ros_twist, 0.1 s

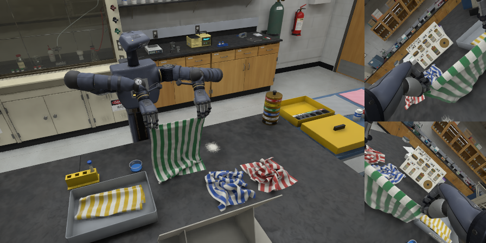R 582 -45 277, 21 1 -98, 98 5 21, 0, tips 13 38 125, 19 52 126, 4 52 126, -13 47 122, -27 49 109. L 607 192 277, 19 -5 -98, -94 26 -20, 0, tips 13 -40 125, 22 -48 125, 4 -50 125, -13 -47 122, -28 -49 109. Base. Camera 1548 -286 899, -79 32 -52, 40 91 -5

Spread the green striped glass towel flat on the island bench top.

right_twist: {linear: {x: -0.092, y: 0.007, z: -0.096}, angular: {x: -0.01, y: 0.11, z: -0.04}}
right_gripper: {position: 0.000}
right_thumb: {thumb_x: 0.000, thumb_y: 0.000, thumb_z: 0.000}
right_index: {index_x: 0.000, index_y: 0.000, index_z: 0.000}
right_middle: {middle_x: 0.000, middle_y: 0.000, middle_z: 0.000}
right_ring: {ring_x: 0.000, ring_y: 0.000, ring_z: 0.000}
right_little: {little_x: 0.000, little_y: 0.000, little_z: 0.000}
left_twist: {linear: {x: -0.091, y: 0.012, z: -0.098}, angular: {x: 0.04, y: 0.14, z: 0.00}}
left_gripper: {position: 0.000}
left_thumb: {thumb_x: 0.000, thumb_y: 0.000, thumb_z: 0.000}
left_index: {index_x: 0.000, index_y: 0.000, index_z: 0.000}
left_middle: {middle_x: 0.000, middle_y: 0.000, middle_z: 0.000}
left_ring: {ring_x: 0.000, ring_y: 0.000, ring_z: 0.000}
left_little: {little_x: 0.000, little_y: 0.000, little_z: 0.000}
cmd_vel: {linear: {x: 0.000, y: 0.000}, angular: {z: 0.00}}
